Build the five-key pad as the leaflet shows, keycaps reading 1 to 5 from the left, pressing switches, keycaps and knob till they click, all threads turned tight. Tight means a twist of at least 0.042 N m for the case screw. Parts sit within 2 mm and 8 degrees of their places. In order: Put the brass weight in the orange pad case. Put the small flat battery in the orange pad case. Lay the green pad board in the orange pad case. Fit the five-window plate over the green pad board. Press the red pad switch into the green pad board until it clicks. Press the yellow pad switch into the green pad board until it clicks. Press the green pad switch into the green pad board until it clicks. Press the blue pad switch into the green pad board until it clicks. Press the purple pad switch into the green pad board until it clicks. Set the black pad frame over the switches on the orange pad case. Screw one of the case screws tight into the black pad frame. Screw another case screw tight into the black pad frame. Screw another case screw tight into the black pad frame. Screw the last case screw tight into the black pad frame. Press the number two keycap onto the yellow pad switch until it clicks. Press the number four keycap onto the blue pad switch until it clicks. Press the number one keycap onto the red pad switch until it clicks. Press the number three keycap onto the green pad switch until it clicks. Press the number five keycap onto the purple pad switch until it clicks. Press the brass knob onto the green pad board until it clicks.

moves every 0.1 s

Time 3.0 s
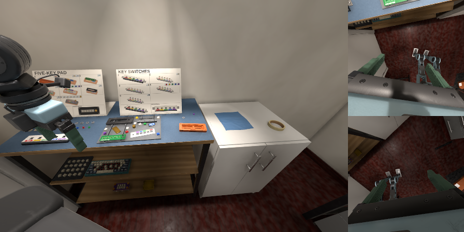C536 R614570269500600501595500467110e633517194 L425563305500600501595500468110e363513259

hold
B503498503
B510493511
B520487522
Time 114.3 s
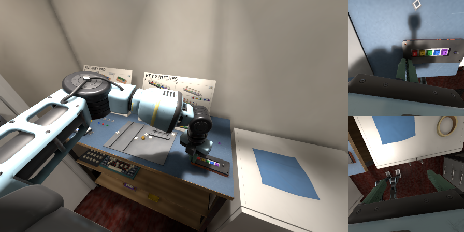C536 R614570269500600501595500467110e633517194 L521611322501600500573500432005e447535319

L501502500500555500500e500505501
L501502500500554500500
L501502500500554500500
L501502500500554500500e498506501
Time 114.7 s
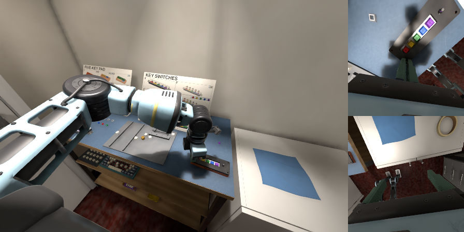C536 R614569269500600501595500467110e633517194 L521611322501600500500500400005e446537319

L501502500500555500500
L501502500500555500500e500502500
L501502500500554500500
L501502500500554500500
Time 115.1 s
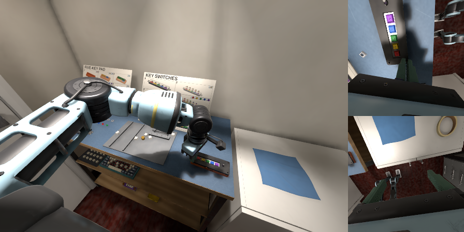C536 R614569269500600501595500467110e633517194 L521611322500600501426501433005e446538320

L501502499500554499500e499505501
L501502499499554499500
L501502499499554500500e500502500
L501501499500555500500
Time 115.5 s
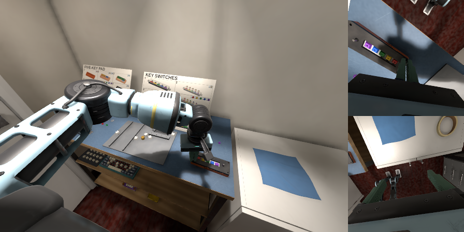C536 R614569269500600501595500467110e633517194 L521610322501600500400501509005e446539320

L501501499500555500500
L501501499500554500500
L501501499500554500500e500501500
L501501499500555500500
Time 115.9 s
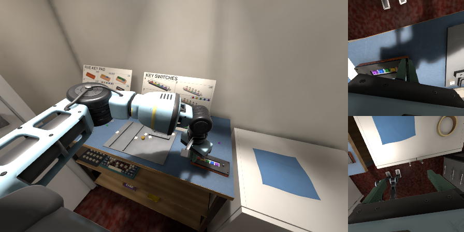C536 R614570269500600501595500467110e633517194 L521611322501600500439500579005e446541320

L501501499500550500500
L501501499499531500500
L501501499499511500500
hold
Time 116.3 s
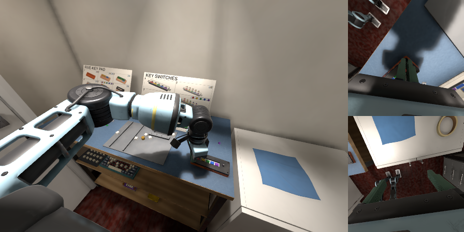C536 R614570269500600501595500467110e633517194 L521611322500600500483500599005e445542320

hold
L501501499500499499510
L501501499500499499507
hold
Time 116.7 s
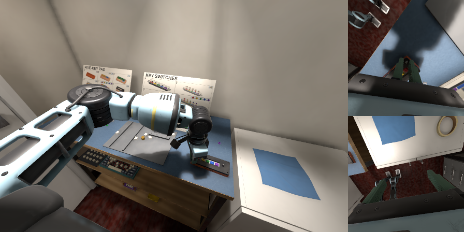C536 R614570269500600501595500467110e633517194 L521611322501600500483500599012e445543320

L500500501500500500500
L500500501500496500500
L500500500500477500500e501496500
L500500500500457500500
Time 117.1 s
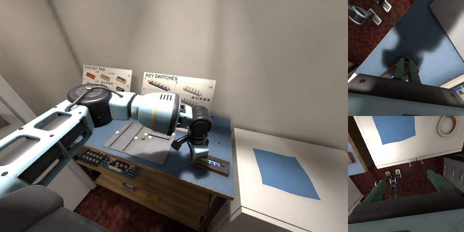C536 R614569269500600501595500467110e633517194 L521611322501600500468500595012e445542320

L499500500500448500500e500496500
L499500500500445500500
L500500500500445500500
L500500500500446500500e501497500
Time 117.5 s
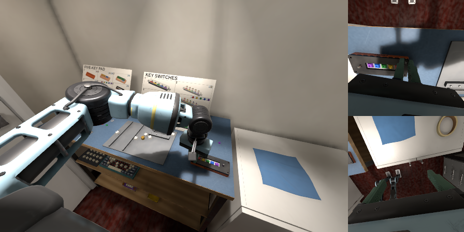C536 R614569269500600501595500467110e633517194 L521611322501600500409501542012e445541320

L500500500499446500500
L500499500500446500500e500494499
L499499500500446500500
L500500499500446500500
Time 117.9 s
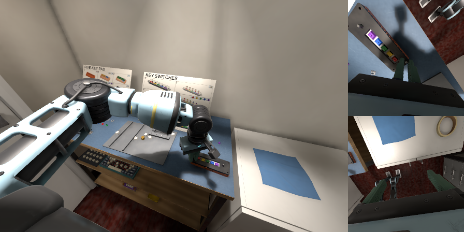C536 R614569269500600501595500467110e633517194 L521611322501600500408501462012e446539320

L500502500500446500500e500498500
L500500500500446500500
L500500500500446500500e501494499
L500500500500446500500
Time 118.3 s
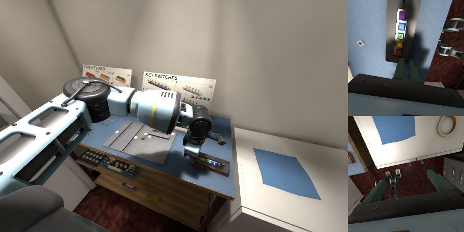C536 R614569269500600501595500467110e633517194 L521611322501600500465501406012e446537319

L500500500500445500500e501494499
L500501500499445500500
L500499500500446500500
L500500500500447500500e501494499
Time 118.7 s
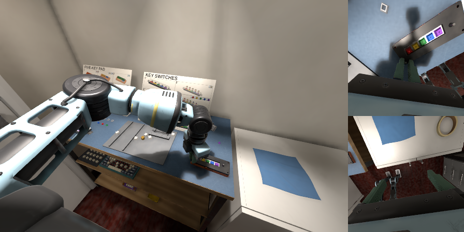C536 R614569269500600501595500467110e633517194 L521611322501600500546500411012e447536319

L500500500500446500500
L500500500500445500500
L500500500500445500500e502495499
L500500500500445500500
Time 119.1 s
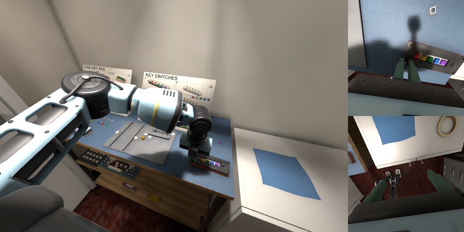C536 R614569269500600501595500467110e633517194 L521611322501600500597499475012e447533319

L500500500500446500500e502491498
L499501500500446500500
L500500500500447500500
L500500500500446500500e501495499
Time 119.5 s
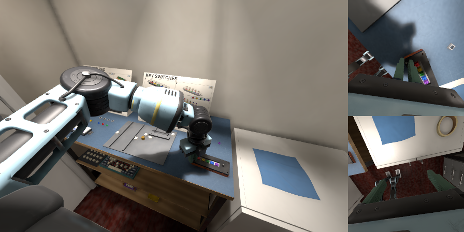C536 R614570269500600501595500467110e633517194 L521611322501600500585500553012e448531318

L500499500500445500500
L500500499500450500500e503491498
L500500500501469500500
L500500500500489500500
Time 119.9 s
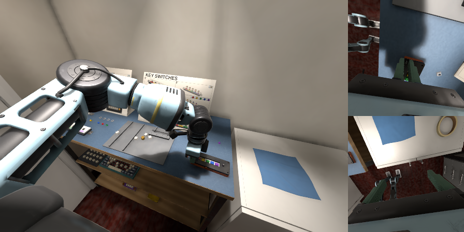C536 R614569269500600501595500467110e633517194 L521611322501600500532499595012e449528317

hold
hold
L500500500500501500488
hold
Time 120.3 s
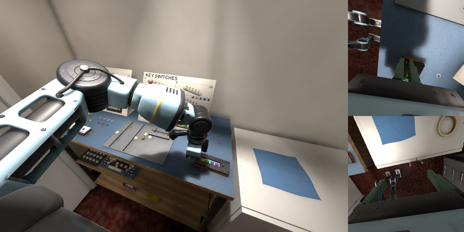C536 R614569269500600501595500467110e633517194 L521611322501600500530500595011e449528317

hold
hold
L500500500500503500500
L500500500500523500500
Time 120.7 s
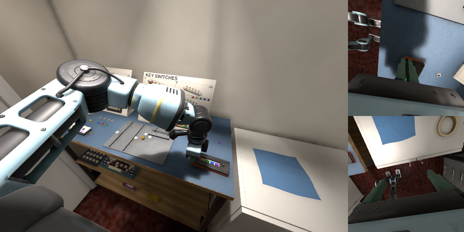C536 R614569269500600501595500467110e633517194 L521611322501600500532500595005e449528317

L500500500500544500500
L500500500500552500500e496507502
L500500500500553500500
L500500500500554500500e498504501
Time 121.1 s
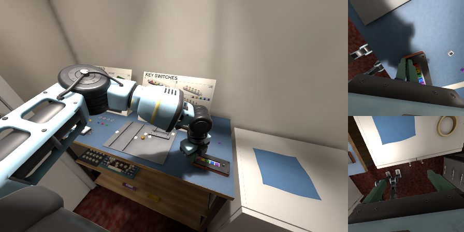C536 R614569269500600501595500467110e633517194 L521610322501600500587499549005e448531318

L500500500500555500500
L500500500500554500500
L500500500500554500500e498505501
L500500500500554500500
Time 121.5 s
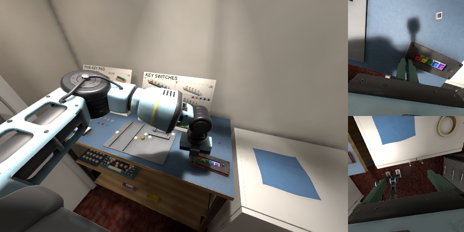C536 R614569269500600501595500467110e633517194 L521611322501600500595499468005e447534319

L500500500500554500500e499505501
L500500500500554500500
L500500500500555500500e498505501
L500500500500554500500
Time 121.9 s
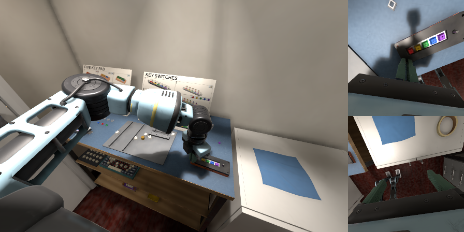C536 R614569269500600501595500467110e633517194 L521611322501600500540500408005e446536319

L500500500500554500500e501502500
L500500500500554500500
L500501500500554500500
L500501500500554500500e499505501
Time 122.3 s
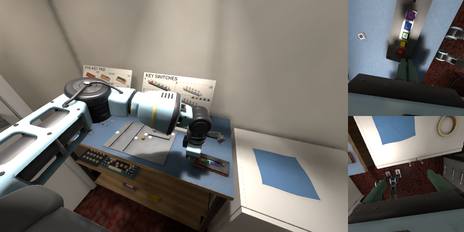C536 R614570269500600501595500467110e633517194 L521611322501600500460501408005e446539320

L500500500500554500500
L500500500500554500500e500501500
L500500500500555500500
L500500500500555500500
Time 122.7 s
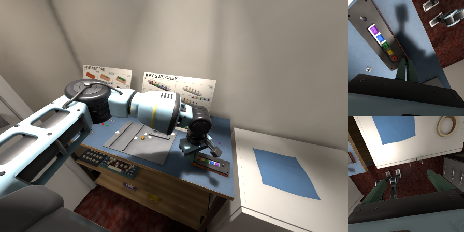C536 R614569269500600501595500467110e633517194 L521611322501600500405501468005e446540320

L501500500500554500500e500502500
L501500500500554500500
L501500500501554500500
L500500500500554499500e499503501
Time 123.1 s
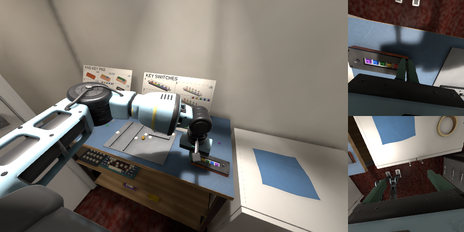C536 R614570269500600501595500467110e633517194 L521612322501600500412500548005e446541320

L500500499500554500500
L500500499500555500500e500500500
L501500500500551500500
L501500500500531500500
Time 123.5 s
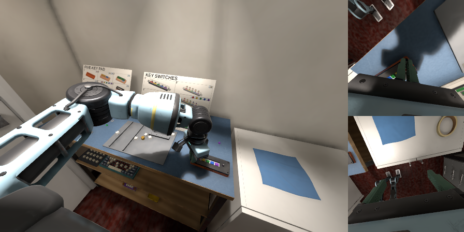C536 R614569269500600501595500467110e633517194 L521611322501600500474500596005e445541320

L501500500500511500500
hold
hold
L500500500500500499510
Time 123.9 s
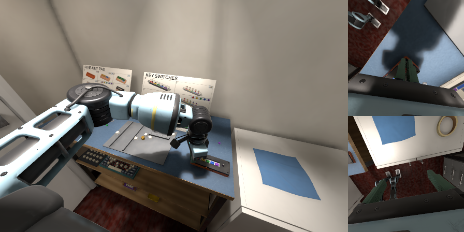C536 R614569269500600501595500467110e633517194 L521611322501600500484500599005e445542320

L500500500500500499507
hold
hold
L500500500500496500500
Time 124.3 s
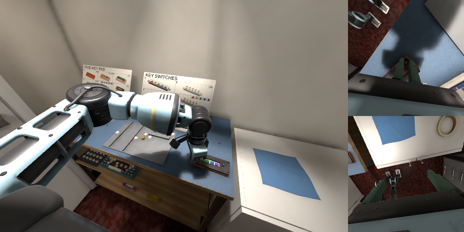C536 R614569269500600501595500467110e633517194 L521611322501600500483500599012e445542320

L500500500500476500500
L500500500500456500500e502498500
L500500500500448500500
L500500500499447500500e501497500
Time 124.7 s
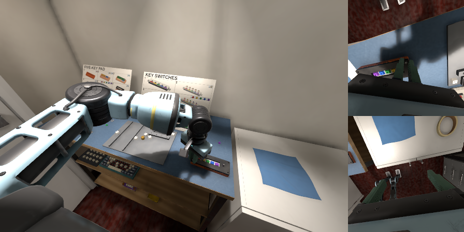C536 R614569269500600501595500467110e633517194 L521611322501600500427501569012e445541320

L500500500499445500500
L500500500500445500500e501495499
L500500500500446500500
L500500500500446500500
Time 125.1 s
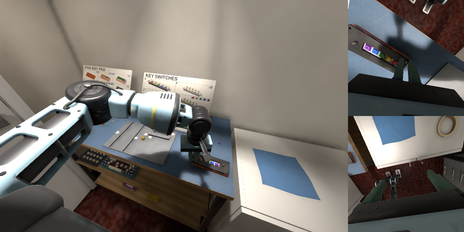C536 R614570269500600501595500467110e633517194 L521612322501600500400501492012e445540320

L500501500500445500500e502497500
L500500500500446500500
L500500500500445500500e501497500
L500500500499445500500
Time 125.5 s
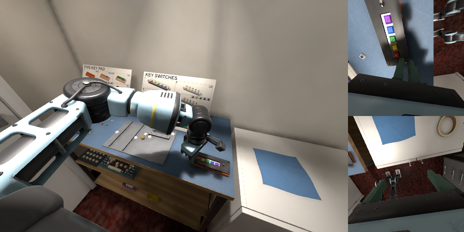C536 R614569269500600501595500467110e633516194 L521610322501600500438501421012e446538319

L500500500499446500500e501495499
L500500500500445500500
L500500500500446500500
L500501500500446500500e501495499
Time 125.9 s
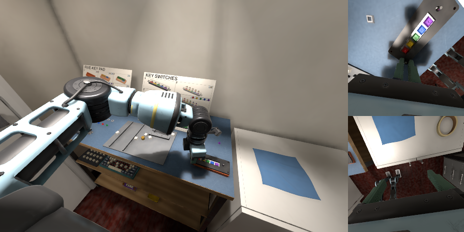C536 R614570269500600501595500467110e633517194 L521611322501600500516500401012e446538320

L500499500500446500500
L500500500500446500500e502493499
L499501500499446500500
L500499500500446500500
